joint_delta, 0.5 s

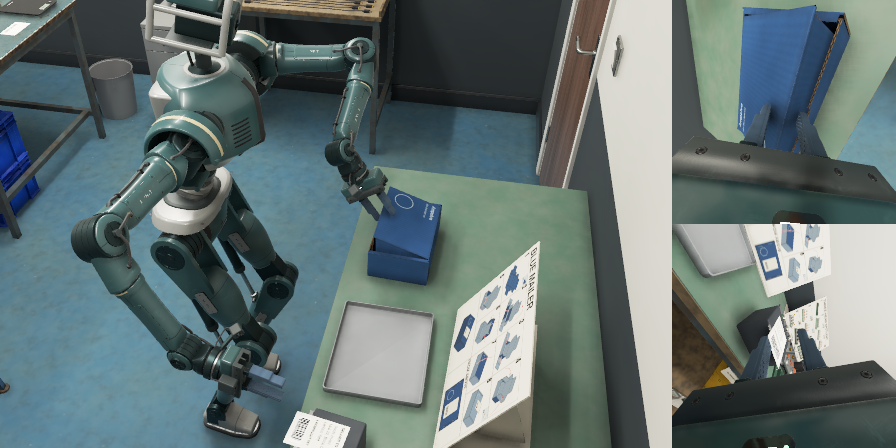R joints 56 100 -118 98 -87 -52 89, 358 -591 916, 98 -12 -16, 15 -4 99, 39. L joints 94 14 -115 107 50 -71 15, 476 4 920, 57 -3 -82, -82 3 -57, 37. Torso joints 424. Base. Camera 667 -1405 2080, -17 74 -65, 98 22 -1

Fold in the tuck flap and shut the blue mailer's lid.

R472426468346477444611500 L494499567349835508234513 B500500500
